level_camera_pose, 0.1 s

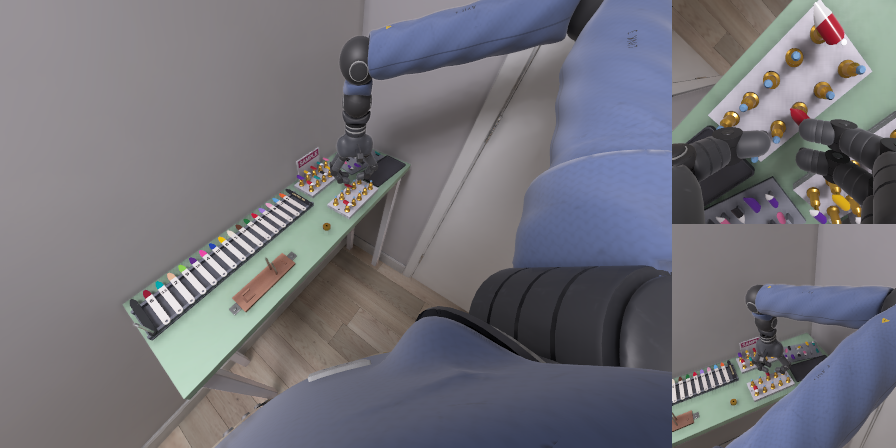R 58 509 631, 1 100 3, -100 2 -9, 24, tips 0 -24 158, 15 23 160, -15 22 160. Base. Camera 572, 0 77 64, 100 0 0
R515627408501600503400502491024t500500500i500500500m500500500 B500500500

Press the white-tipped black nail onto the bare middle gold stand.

R518629421502600504400502502024
